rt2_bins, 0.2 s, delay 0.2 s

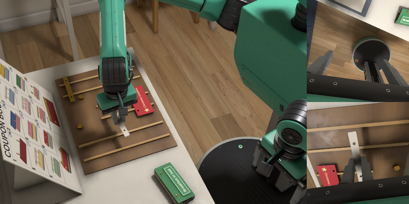R 557 -194 71, -1 -1 -100, 99 -12 0, 15. L 401 279 233, 0 0 -100, 0 -100 0, 110. Base. Camera 905 539 1059, -36 -56 -75, -84 54 0

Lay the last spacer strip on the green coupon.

0 128 166 128 127 129 131 237 128 128 128 128 128 128 0 128 128 128
